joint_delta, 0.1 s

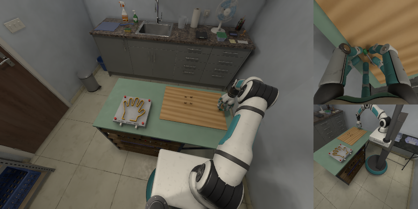R joints 21 63 66 -2 55 -26, 671 -245 883, -6 0 -100, 99 9 -6, 36, tips 0 -26 146, 25 -8 146, 16 21 146, -15 21 146, -25 -8 147. Torso joints 763. Base. Head 12 54. Camera 15 200 1700, 57 12 -81, 20 -98 0

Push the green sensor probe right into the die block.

R500516493500490500501t500500500i500500500m500500500r500500500l500500500
